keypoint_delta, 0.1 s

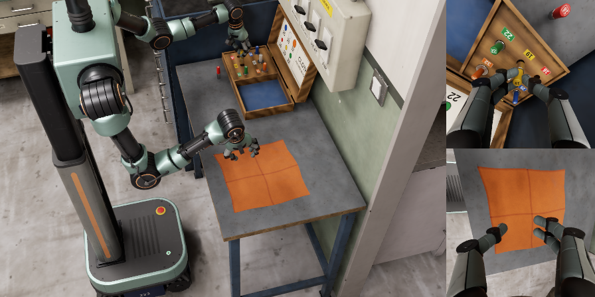R 30 1322 1098, 18 95 26, 94 -24 23, 43, tips 0 -31 145, 12 29 146, -12 29 146. L 35 1357 1706, 13 99 8, -80 5 60, 3, tips 0 9 145, 12 -11 147, -12 -11 147. Base. Camera 2267, -2 76 65, 100 3 0

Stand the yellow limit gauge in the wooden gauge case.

R500500500496502499505499501t500500500i500500500m500500500 L501503502504501495497501500t500490495i500508497m500509496 B500500500
